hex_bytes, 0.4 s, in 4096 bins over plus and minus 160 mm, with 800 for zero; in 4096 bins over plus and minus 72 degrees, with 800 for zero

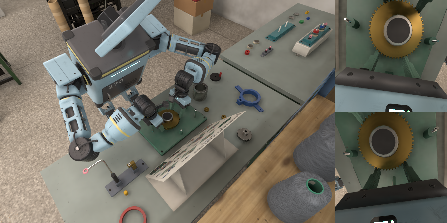R -88 854 587, 18 97 16, 65 0 -76, 62. L 9 852 671, -19 97 -16, -64 0 76, 62. Base. Camera 1750, -3 78 62, 100 4 0

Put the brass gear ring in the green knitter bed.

7D080288C8008008007487D380389880080080073C800800800
